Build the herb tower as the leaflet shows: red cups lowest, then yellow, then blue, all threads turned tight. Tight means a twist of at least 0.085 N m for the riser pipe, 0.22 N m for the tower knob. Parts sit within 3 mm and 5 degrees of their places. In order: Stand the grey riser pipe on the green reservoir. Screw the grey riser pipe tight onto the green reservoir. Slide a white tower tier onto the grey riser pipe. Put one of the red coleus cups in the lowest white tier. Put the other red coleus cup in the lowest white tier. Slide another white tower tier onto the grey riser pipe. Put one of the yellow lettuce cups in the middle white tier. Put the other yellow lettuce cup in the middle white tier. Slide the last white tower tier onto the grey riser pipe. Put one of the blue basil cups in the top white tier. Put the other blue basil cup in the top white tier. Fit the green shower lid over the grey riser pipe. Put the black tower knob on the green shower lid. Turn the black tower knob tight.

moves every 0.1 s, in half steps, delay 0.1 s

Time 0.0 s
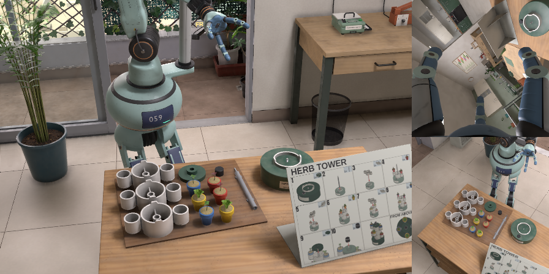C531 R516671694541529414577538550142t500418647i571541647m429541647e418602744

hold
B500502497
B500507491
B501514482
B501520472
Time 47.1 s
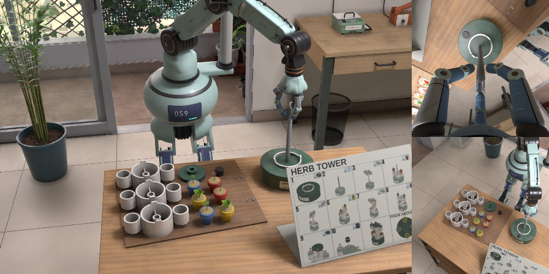C531 R567719643500600500473500596021t500481647i516509647m484510647e512635706

Rt500506500i495497500m505497500
Rt500506500i495497500m505497500
Rt500506500i499500500m505497500
Rt500500499i500500499m505497500
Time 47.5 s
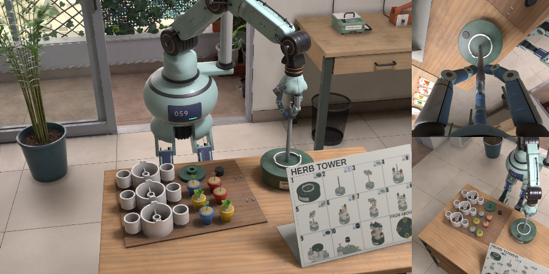C531 R567719643500600500473500596013t500486648i514508648m488507648e512635706

Rt500506496i491495495m506496496
Rt500510495i485491492m510493493
Rt500512495i485491492m511493492
R500500500500508500500m511494493
R500500500500542500500
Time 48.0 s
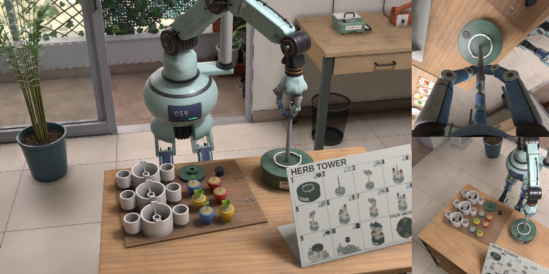C531 R567719643500600501473500596011t500487647i512507647m489506647e512635706

R500500500500580500500
R501500502500598500500
R501500502500602500500t500512494i485491491m513493492
R501500502500600500500t500513493i483490490m514492491
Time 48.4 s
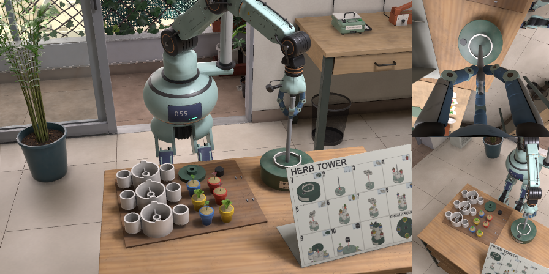C531 R567719643500600500540500592011t500487647i512507647m489506646e512635706

R501500502500600500500t500514492i482489489m516491490
R501500502500600500500
R501500502500602500500t500514493
R501500502500600500500
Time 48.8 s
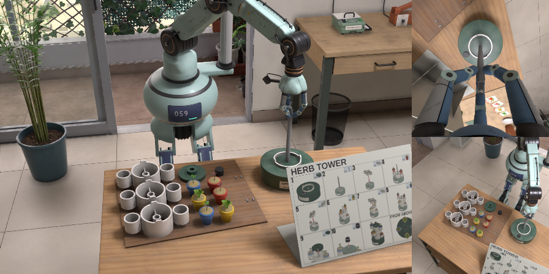C531 R567720643500600500592500539010t500487647i512507647m489506646e512635706

R501500502500600500500
R501500502500602500500
R501500502500600500500
R501500502500600500500
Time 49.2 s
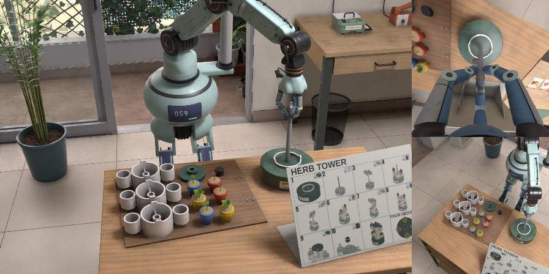C531 R567720643500600500597500475010t500487647i512507647m489506646e512635706

R501500502500600500500
R501500502500600500500
R503500501500600500500
R503500501500600500500
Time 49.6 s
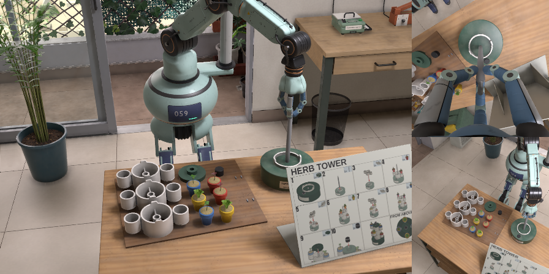C531 R567720643499600500554500416010t500487647i512507647m489506646e512636706

R503500501499602498500
R503500501499602498500
R503500501500600500500
R503500501500600500500
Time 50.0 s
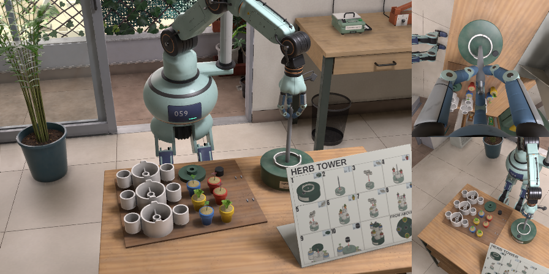C531 R567720643500600500472500404010t500487647i512507647m489506646e512635706

R503500501500598500500i483488490m517492490
R503500501500586500500
R503500501500572500500
R502500499500564500500
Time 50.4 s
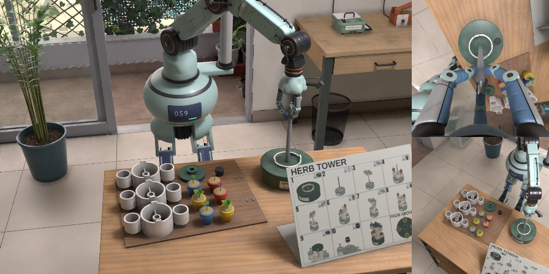C531 R567720643500600500424500435010t500487647i512507647m489507646e512635706

R502500499500560500500
R502500499500554500500
R502500499500548500500
R502500499500542500500m515489490
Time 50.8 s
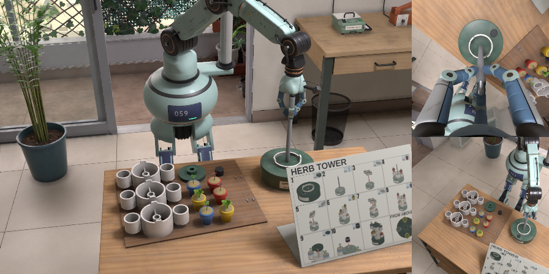C531 R567720643500600501404500472011t500487646i513506647m491508646e512636706

R502500499500536500500
R502500499500520500500i480491488m513487490
hold
hold
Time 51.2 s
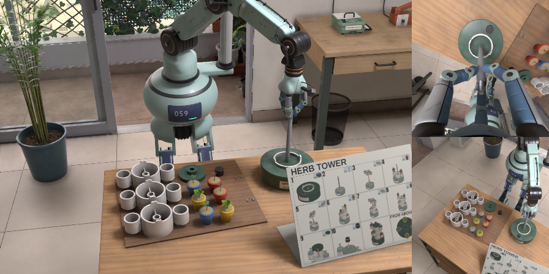C531 R567720643500600501400500493010t500487646i514505647m492509646e512636706

R502500499500516500500i479493489m512486491
R502500499500532500500
R502500499500532500500
R501500497500526500500
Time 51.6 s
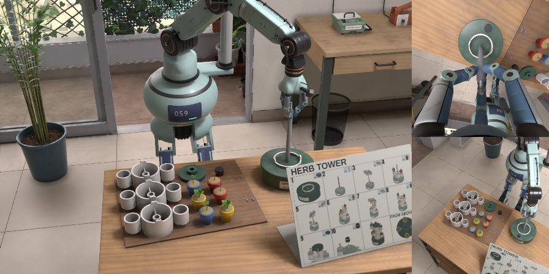C531 R567720643500600501401500510010t500488646i514505647m491509646e512636706

R501500497500516500500t501513493i478494488m511485490
hold
R500500500
Rt501513494i478495489m512483490
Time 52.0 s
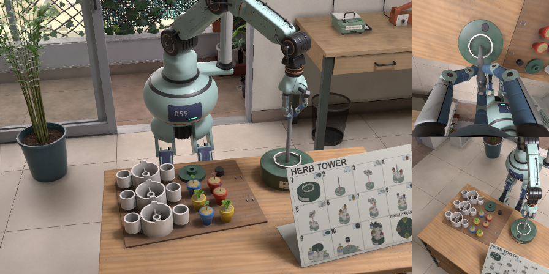C531 R567720643500600501402500517010t500487646i513505647m491509646e512636706

R500500500500504500500t501513494i478496489m511483490
R500500500500516500500t501513494
R500500500500530500500t501513493
R500500500500532500500t501513493i478497489m511482490
R500500500500528500500t501513493i477498489
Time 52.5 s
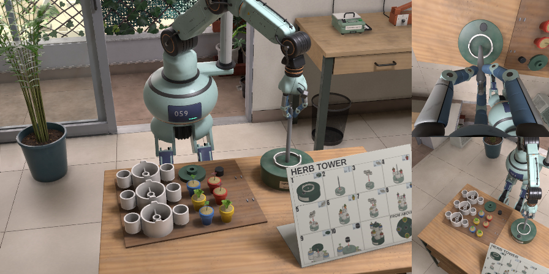C531 R567720643500600501405500531010t500487647i513504647m491509646e512635706

R500500500500518500500t501513493m510481489
Rt501513493
Rt502513493i477499489
Rt502513493m510480489
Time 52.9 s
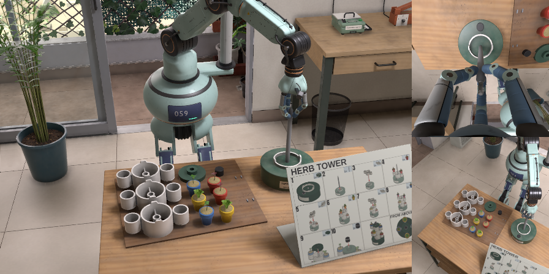C531 R567720643500600500409500541010t500487647i513504647m491509646e512635706

R501500502500502500500t502513493
R501500502500516500500t502513493i476500489
R500500500500532500500t502513493
R500500500500534500500t502513493
R500500500500528500500t502513493
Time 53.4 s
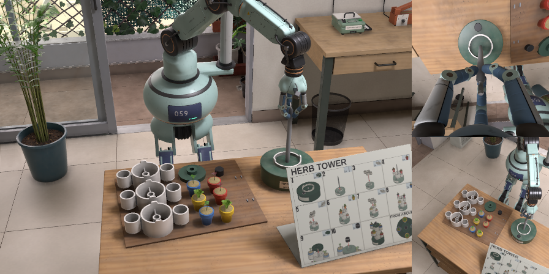C531 R567720643500600500417500556010t500487647i512504647m491509646e512635706

R501500502500516500500t502514493i477501489
Rt502514493
Rt502514493
Rt502514493
Rt501510495i484497492m510487492
Rt500504499i494500498m503495498
Rt500499500i501501500m499500500
Rt500497500i502502500m496501500
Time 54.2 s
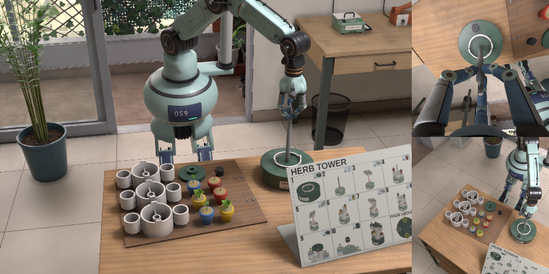C531 R567720643500600500421500561014t500486647i515504647m490511646e512635706

R501500502t500495500i503503500m495501500
Rt500484499i513511499m483506500
Rt500475499i525519498m476511500
Rt500476500i522516499m477511500
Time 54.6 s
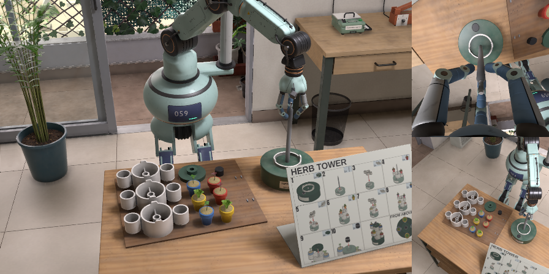C531 R567720643500600500421500561043t500470647i526514647m476516647e512635706

Rt500485500i514509500m485507500
Ri505503500
hold
hold
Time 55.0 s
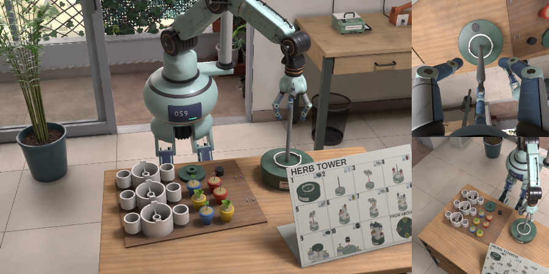C531 R567720643500600500421500561074t500455647i540523646m462523647e512635706

Rm499500500
Ri499500500
R500496500
R500480500
R499462498
R489442497
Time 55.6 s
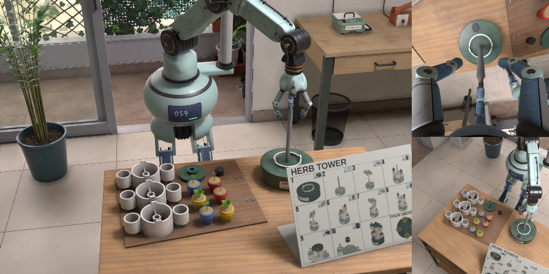C531 R567714643500600500421500561074t500455647i539523646m461523647e511634707

R473436493504500500500
R444472484511502498500
R418514473515502498500
R404536470516500495500
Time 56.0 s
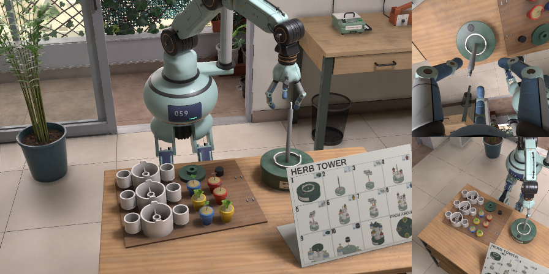C531 R556709640501600507422497562074t500455647i539523646m461523647e505632705

R402538471515502494500
R402536471512504493500
R403538472509504492500
R403538472509504492500
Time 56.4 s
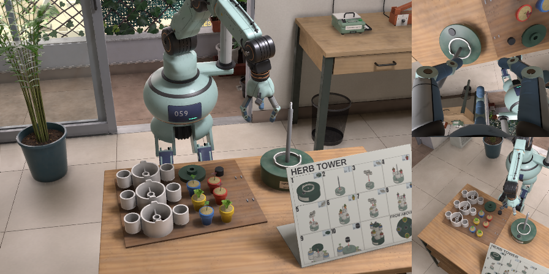C531 R535718634507598516423496563074t500455647i539523646m461523647e495632700

R402538471510506490500
R405538471507506489500
R405536471505506488500
R403536472505506488500
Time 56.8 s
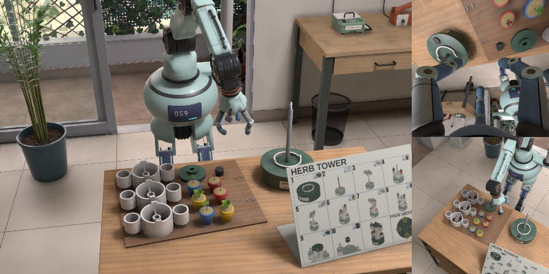C531 R514726628517596521425498566074t500455647i539523646m461523647e484635694

R402538473502508487500
R403538472499508487500
R403538472499508487500
R403536472497508488500
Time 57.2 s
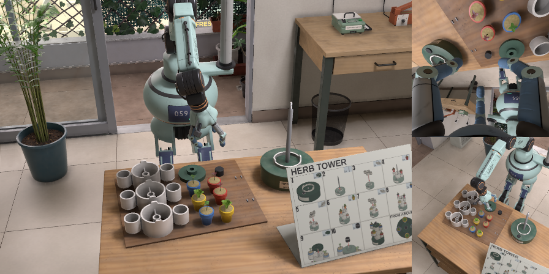C531 R493734622528594521429505571074t500455647i539523646m461523647e472640689

R404536474495508487500
R404536474492508486500
R404538474490506487500
R403538472490506490500
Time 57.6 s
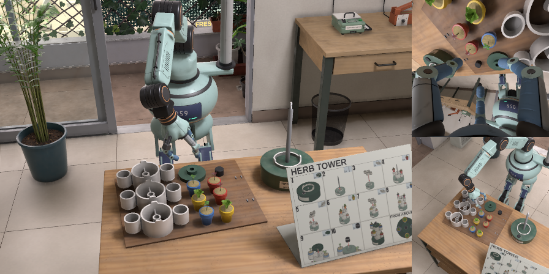C531 R472742617538591514434516574074t500455647i539523646m461523647e459646685

R403538472488508491500
R404538474485508490500
R403536475483506491500
R403536475482504492500
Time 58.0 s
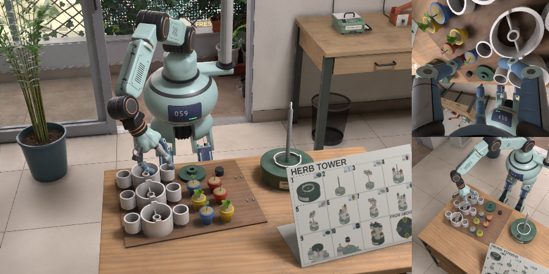C531 R452750611545589503440528575074t500455647i539523646m461523647e446654683

R404538474480504493500
R410536476481504495500
R418532478482504497500
R438524485486504499500
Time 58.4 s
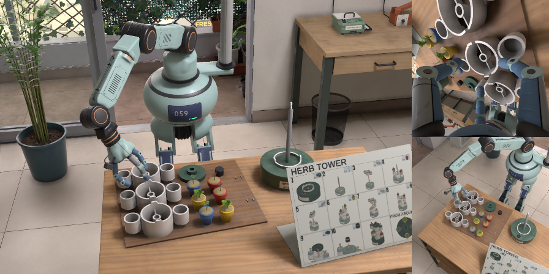C531 R432757605549586490443541571074t500455647i539523646m461523647e435664682

R459518489488502500500
R481508495
R493504500
hold
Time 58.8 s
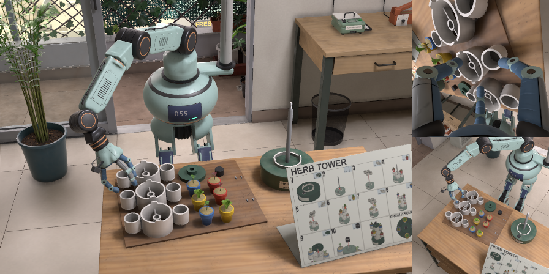C531 R426760604549586485444545570074t500455647i539523646m461523647e431667682

hold
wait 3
R496506489
R490516478
R492536482
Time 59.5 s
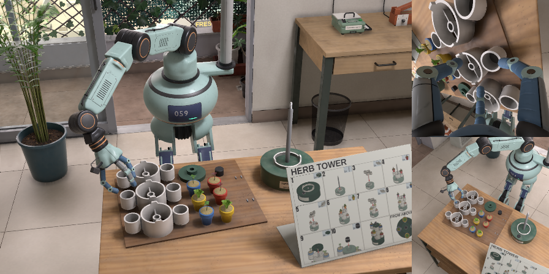C531 R425761601549586485444544570074t500455647i539523646m461523647e430672681

R498550492
R501552497
R500546500
R498542501
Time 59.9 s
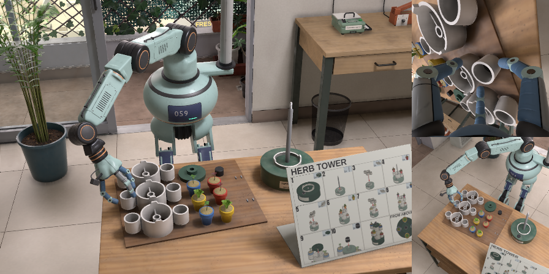C531 R425772600549586485444544570074t500455647i539523646m461523647e430681680

R499530498
R500516500
hold
hold
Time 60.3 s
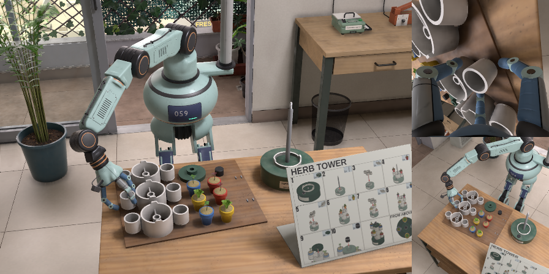C531 R425776600549586485444545570074t500455647i539523646m461523647e429684679

hold
Rt500505500i496497500m504497500
hold
Rt500505500i496497500m504497500
Rt500505500i496498500m504498500
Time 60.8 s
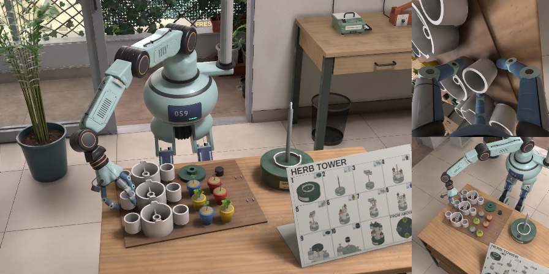C531 R425776600549586485444545570065t500460647i535520646m465520647e429683679

Rt500505500i496498500m504498500
Rt500505500i496498500m505498500
Rt500505500i496498500m504498500
Rt500505500i496498500m504497500
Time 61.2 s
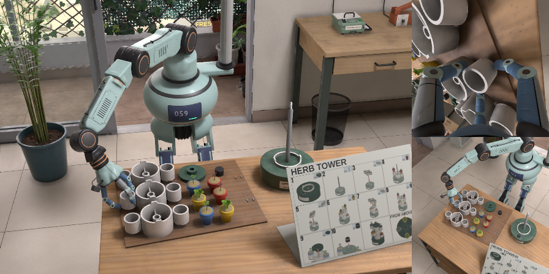C531 R425776600549586485444545570054t500467647i530518646m469518647e429683679

R500502500t500501500i496498500m500499500
Rt500505498i495497498m506496498
Rt500514495i484491494m518490493
Rt500522491i475485488m528485487
R500496500t500523491i473484487m530484486
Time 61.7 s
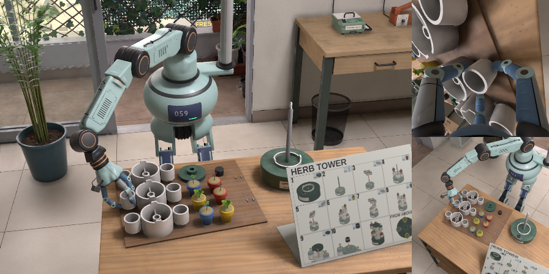C531 R425776600549586485444544570050t500469646i529516646m470517646e429684679

R500480500t500521492
R500462500i472486487m528483486
R500440500i471486486
R500428500
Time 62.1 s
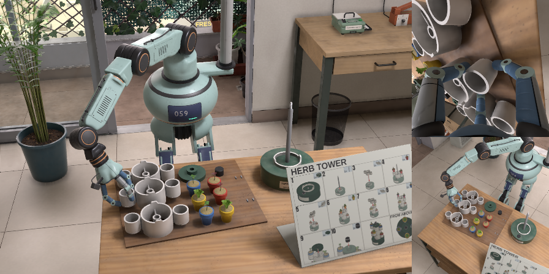C531 R425769600549586485444544570048t500470645i530516646m472518646e430678680

R500436500
R498456501
R500476500
Ri470487486
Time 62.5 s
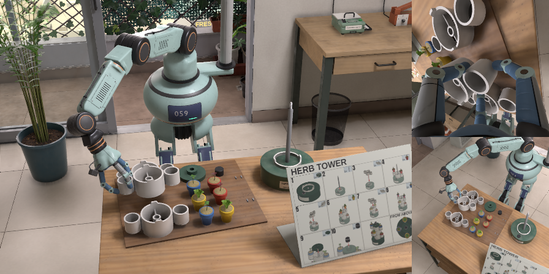C531 R425759600549586485444545570048t500470645i529516646m472517646e431671682

hold
hold
R515490510
R533480521500502500500
